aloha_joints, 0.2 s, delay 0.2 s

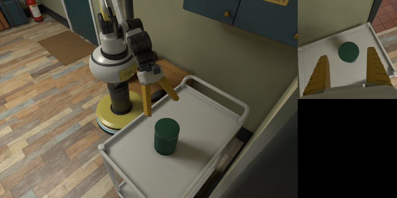R joints 23 20 129 10 56 163, 637 -216 952, 57 -9 -82, -16 -99 0, 111. Torso joints 35. Camera 934 -589 1510, -49 48 -73, 71 71 -1
[0.398, 0.358, 2.254, 0.168, 0.983, 2.851, 1.00, 0.035]

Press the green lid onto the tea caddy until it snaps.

done
